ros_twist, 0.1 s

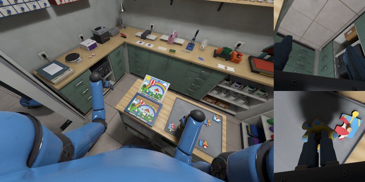R 338 -333 76, 0 -1 -100, -10 100 -1, 10. L 590 324 168, 35 -1 -94, 3 100 0, 94. Base. Camera 103 7 822, 59 6 -80, 9 -100 0

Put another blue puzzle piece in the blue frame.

right_twist: {linear: {x: 0.169, y: 0.228, z: -0.004}, angular: {x: -0.01, y: 0.04, z: -0.80}}
right_gripper: {position: 0.000}
left_twist: {linear: {x: 0.000, y: 0.000, z: 0.000}, angular: {x: 0.00, y: 0.00, z: 0.00}}
left_gripper: {position: 0.094}
cmd_vel: {linear: {x: 0.000, y: 0.000}, angular: {z: 0.00}}
